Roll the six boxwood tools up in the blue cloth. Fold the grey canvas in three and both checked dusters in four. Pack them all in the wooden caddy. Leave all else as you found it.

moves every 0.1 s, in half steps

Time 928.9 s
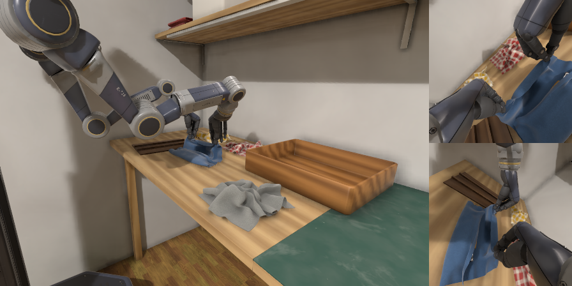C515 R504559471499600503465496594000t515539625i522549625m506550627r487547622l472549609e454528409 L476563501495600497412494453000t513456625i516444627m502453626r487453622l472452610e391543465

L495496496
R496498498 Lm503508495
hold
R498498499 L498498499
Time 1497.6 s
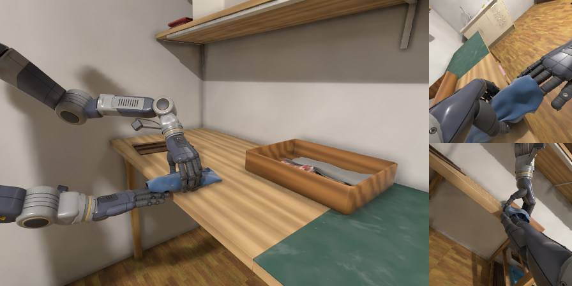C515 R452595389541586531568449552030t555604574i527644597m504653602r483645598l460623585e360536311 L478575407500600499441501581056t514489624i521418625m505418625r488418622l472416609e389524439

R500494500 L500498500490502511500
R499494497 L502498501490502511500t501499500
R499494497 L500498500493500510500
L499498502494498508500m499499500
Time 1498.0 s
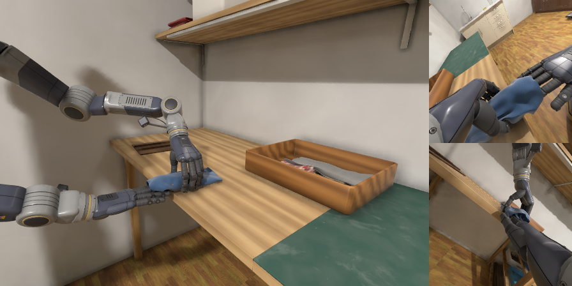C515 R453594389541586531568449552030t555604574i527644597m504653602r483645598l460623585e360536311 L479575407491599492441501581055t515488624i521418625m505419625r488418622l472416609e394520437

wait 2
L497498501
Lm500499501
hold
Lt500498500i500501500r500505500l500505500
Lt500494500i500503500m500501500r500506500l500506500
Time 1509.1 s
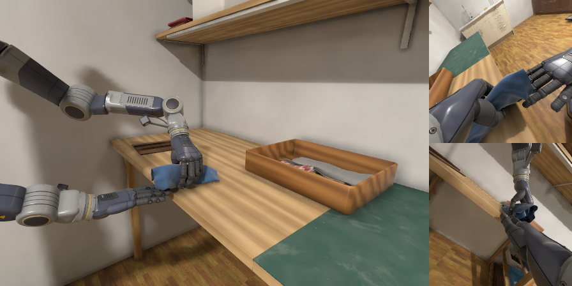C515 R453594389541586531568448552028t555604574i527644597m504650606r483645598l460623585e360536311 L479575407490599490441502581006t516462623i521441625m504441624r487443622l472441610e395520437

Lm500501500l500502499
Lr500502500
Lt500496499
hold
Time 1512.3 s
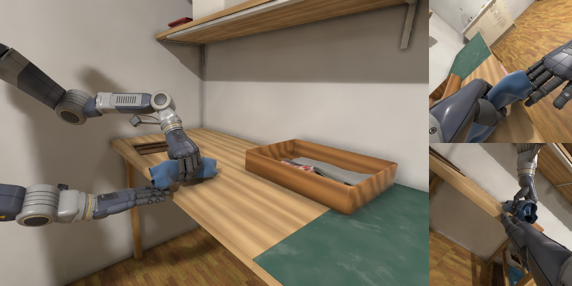C515 R453594389541586531568448552028t555604574i527644597m504650606r483645598l460623585e360536311 L479571407503600501441501581001t516460623i521444625m504444624r488446621l472444609e388524440

Rm500499500
Rm500503496
Lt500494499i500503499
hold
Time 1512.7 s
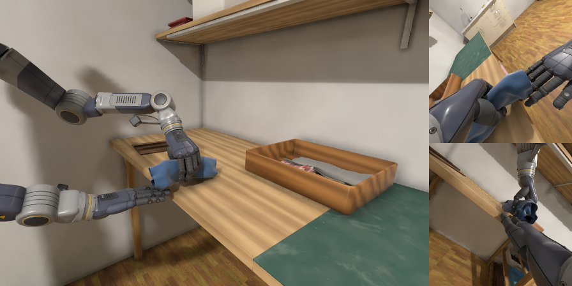C515 R453594389541586531568448552028t555604574i527644597m504650607r483645598l460623585e360536311 L479571407503600501441501581001t516460623i521444625m504444624r488445621l472444609e388524440

Lr500501500l500501500
Lt500495498r500502500
Lt500496499l500502500
Lt500497499i500503499
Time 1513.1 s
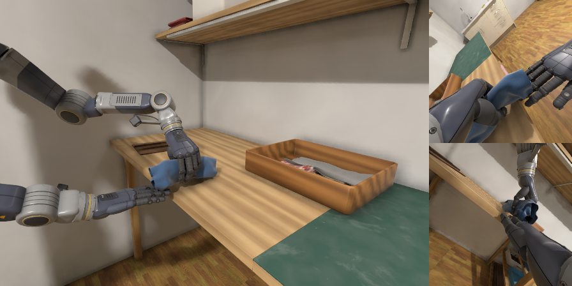C515 R453594389541586531568448552028t555604574i527644597m504650606r483645598l460623585e360536311 L479571407503600501441501581002t516460623i521443625m504444624r488446622l472444610e388524440

Lt499498499
hold
Li500502500
Lt500496499
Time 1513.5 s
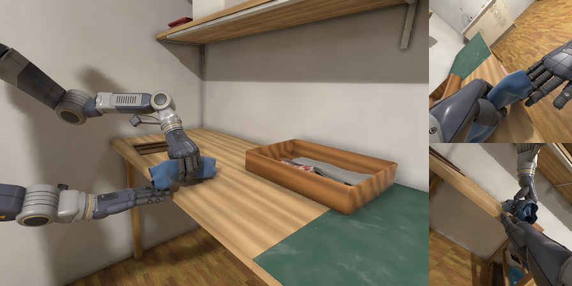C515 R453594389541586531568448552028t555604574i527644597m504650606r483645598l460623585e360536311 L479571407503600501441501581003t516461623i521443625m504444624r488446622l472445610e388524440

Lt500495499i500503499
hold
Lt500496499
Li500502499
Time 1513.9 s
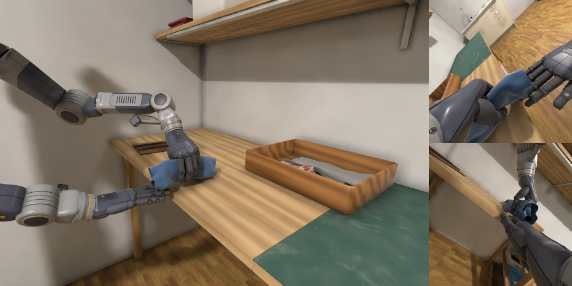C515 R453594389541586531568448552028t555604574i527644597m504650606r483645598l460623585e360536311 L479571407503600501441501581002t516461623i521443625m504444624r488446622l472445610e388524440

Lt499497499
Li500502500
hold
hold
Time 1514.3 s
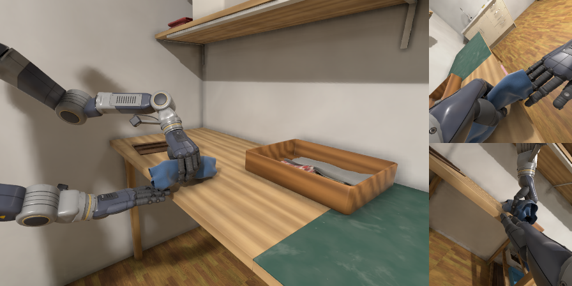C515 R453594389541586531568448552028t555604574i527644597m504650606r483645598l460623585e360536311 L479571407503600501441501581003t516461623i521443625m504444624r488446622l472445610e388524440

hold
Lt500498499m500499500
hold
Lt500498500
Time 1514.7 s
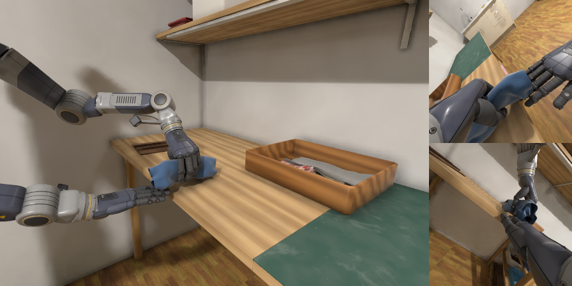C515 R453594389541586531568448552028t555604574i527644597m504650606r483645598l460623585e360536311 L479571407503600501441501581004t516462623i521443625m504443624r488446622l472445610e388524440

hold
Lt500495499i500503499m500501500
Lt500495499
Lt500496499i500502499
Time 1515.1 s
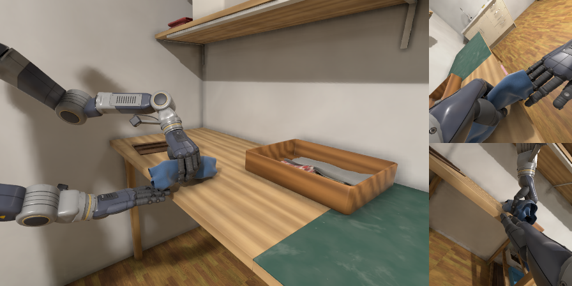C515 R453594389541586531568448552028t555604574i527644597m504650606r483645598l460623585e360536311 L479571407503600501441501581003t516462624i521443625m504444624r488446622l472445610e388524440

Lt499498500m500500501
Lt499499500i500501500
Lr500502500
Rm500499500 Ll501501500
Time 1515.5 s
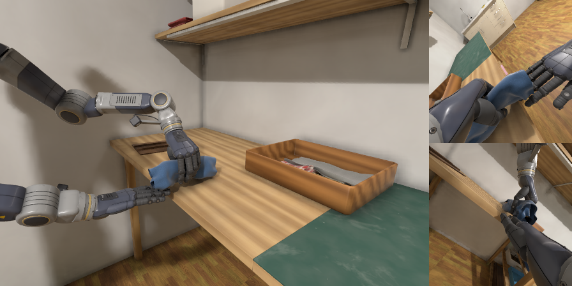C515 R453594389541586531568448552028t555604574i527644597m504650606r483645598l460623585e360536311 L479571407503600501441501581005t515463625i521443626m504444625r488447622l472445610e388524440

Rm500503496 Ll501502500
Rm500504495 Lr500502499
hold
hold
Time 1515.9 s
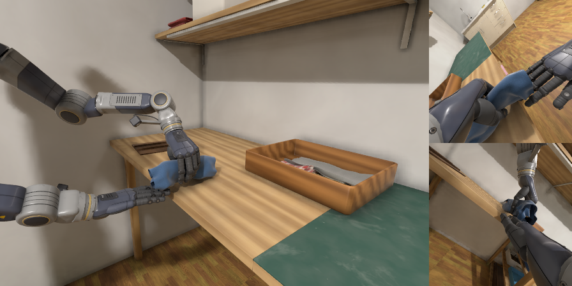C515 R453594389541586531568448552028t555604574i527644597m504650606r483645598l460623585e360536311 L479571407503600501441501581005t515463625i521443626m504444625r487448622l473447610e388524440

Lt500498500
Rm500499500
Rm500503496
hold
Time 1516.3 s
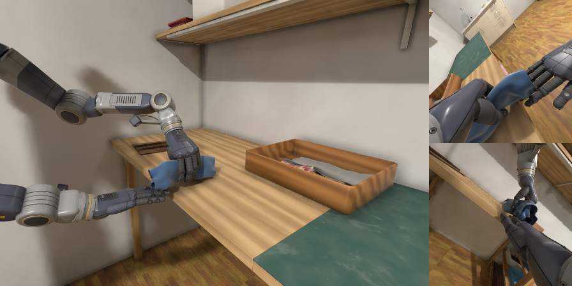C515 R453594389541586531568448552028t555604574i527644597m504649608r483645598l460623585e360536311 L479571407503600501441501581006t516464625i521443626m504444625r487448622l473447610e388524440

Lr500502500
hold
L497496501
L499492502501500498500
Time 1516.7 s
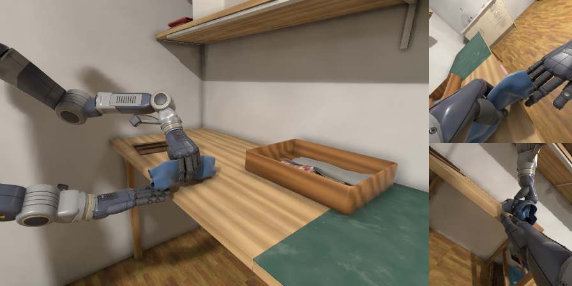C515 R453594389541586531568448552028t555604574i527644597m504650606r483645598l460623585e360536311 L479571407503600501441501581006t516464625i521443626m504444625r487449622l473447610e388524440

L503488504
L503488504501500498500
L503488504
L504488506501500498500
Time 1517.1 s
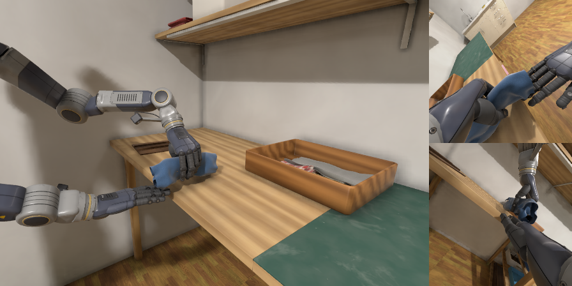C515 R453594389541586531568448552028t555604574i527644597m504650606r483645598l460623585e360536311 L480569408504600502441501581006t516464625i521443626m504444625r487449622l473447610e389523440

L505488507
L509488509501498498500
L510490512501496498500
L512490512500496500500
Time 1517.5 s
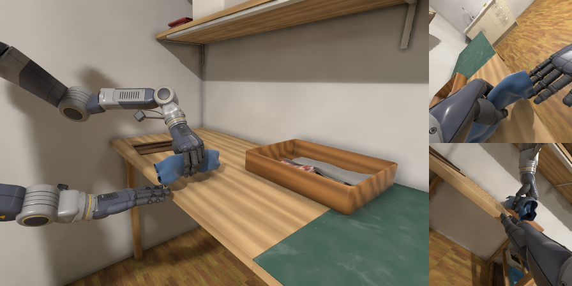C515 R453594389541586531568448552028t555604574i527644597m504650606r483645598l460623585e360536311 L483567410505600502439501580006t516464625i521443626m504444625r487449622l473447610e391521440

L514490513500494500500
L514490513500494500500
L510494512500494500500
L508494511
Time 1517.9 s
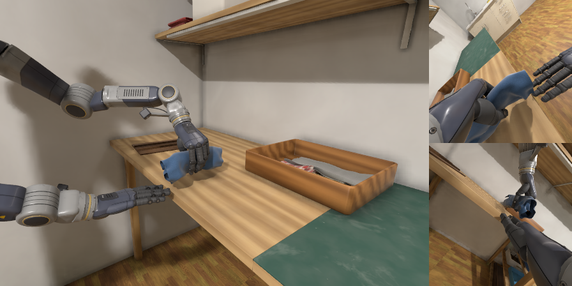C515 R453594389541586531568448552028t555604574i527644597m504650606r483645598l460623585e360536311 L486566413504600502436501577006t516464625i521443626m504444625r487449622l473447610e393519440

L504494506499498497500
hold
hold
hold
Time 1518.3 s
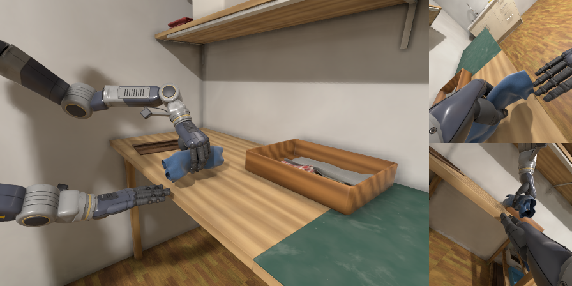C515 R453594389541586531568448552028t555604574i527644597m504650606r483645598l460623585e360536311 L487566413505600502436502577006t516464625i521443626m504444625r487449622l473447610e393519440

hold
hold
hold
Lm500501500
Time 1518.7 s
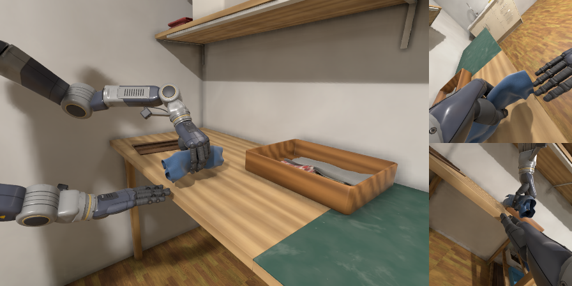C515 R453594389541586531568448552028t555604574i527644597m504650606r483645598l460623585e360536311 L487566413505600502436502577006t516464625i521443626m504444625r487449622l473447610e393519440

hold
hold
Li499502500
hold
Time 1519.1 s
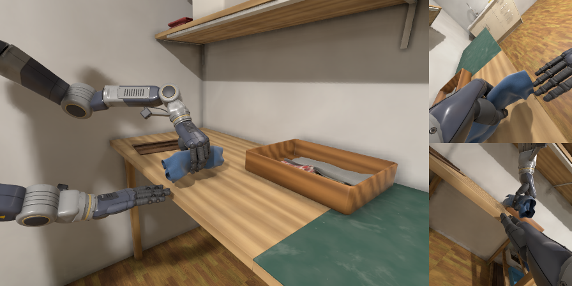C515 R453594389541586531568448552028t555604574i527644597m504650606r483645598l460623585e360536311 L487566413505600502436502577006t516464625i521442626m504444625r487449622l473447610e393519440

Ll500501500
Lt499496499i500503499
hold
hold
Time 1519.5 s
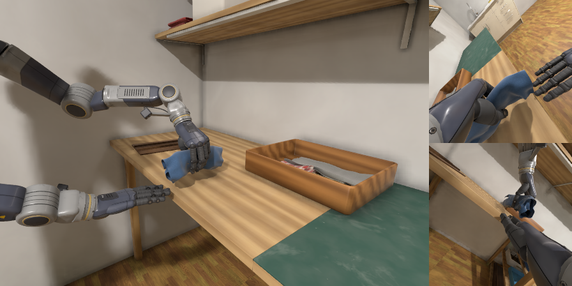C515 R453594389541586531568448552028t555604574i527644597m504650606r483645598l460623585e360536311 L487566413505600502436502577006t516464625i521443626m504444625r487449622l472447610e393519440

hold
Rm500499500
Rm500503496
Rm500504495
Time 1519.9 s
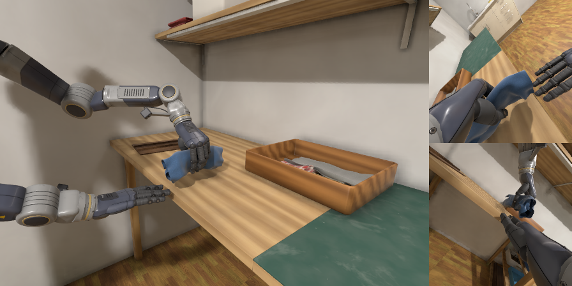C515 R453594389541586531568448552028t555604574i527644597m504649608r483645598l460623585e360536311 L487566413505600502436502577006t515464625i521443626m504444625r487449622l472448610e393519440

hold
hold
hold
Rm500499500
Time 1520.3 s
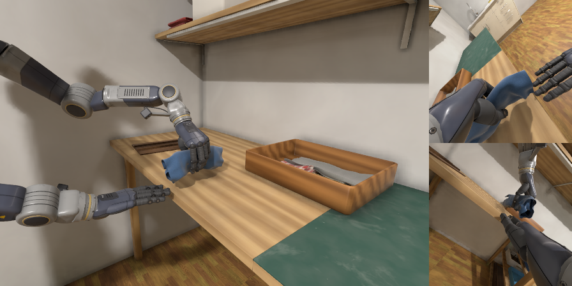C515 R453594389541586531568448552028t555604574i527644597m504650606r483645598l460623585e360536311 L487566413505600502436502577006t515464625i521443626m504444625r487449622l472448610e393519440

Rm500503496
hold
hold
hold
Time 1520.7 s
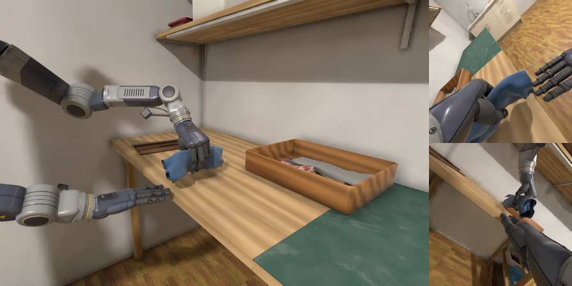C515 R453594389541586531568448552028t555604574i527644597m504650606r483645598l460623585e360536311 L487566413505600502436502577006t515464625i521443626m504444625r487449622l472448610e393519440

hold
hold
hold
hold
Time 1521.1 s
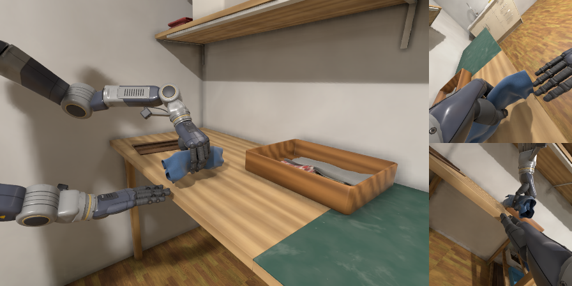C515 R453594389541586531568448552028t555604574i527644597m504650606r483645598l460623585e360536311 L487566413505600502436502577006t515464625i521443626m504444625r487449622l472447610e393519440

hold
hold
hold
hold
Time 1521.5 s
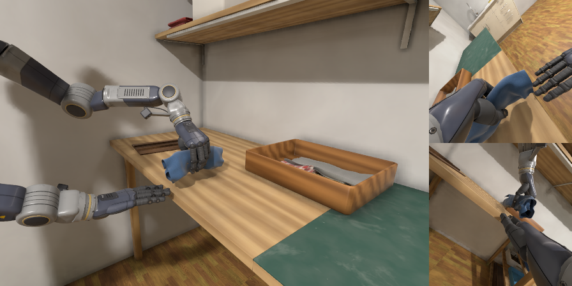C515 R453594389541586531568448552028t555604574i527644597m504650606r483645598l460623585e360536311 L487566413505600502436502577006t515464625i521443626m504444625r487449622l472447610e393519440

hold
hold
hold
hold
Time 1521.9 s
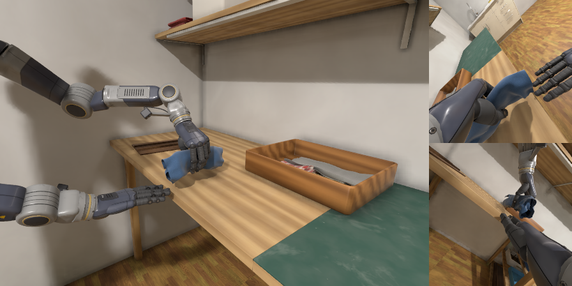C515 R453594389541586531568448552028t555604574i527644597m504650606r483645598l460623585e360536311 L487566413505600502436502577006t515464625i521443626m504444625r487449622l472448610e393519440

hold
hold
hold
hold
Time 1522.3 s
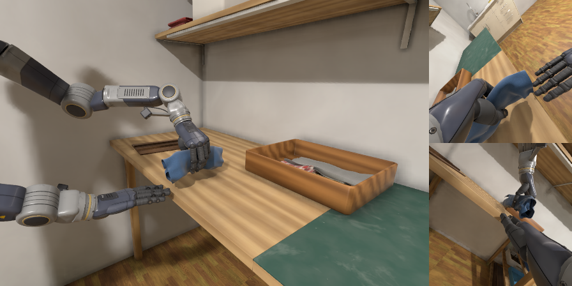C515 R453594389541586531568448552028t555604574i527644597m504650606r483645598l460623585e360536311 L487566413505600502436502577005t515464625i521443626m504444625r487449622l472448610e393519440

hold
hold
hold
hold
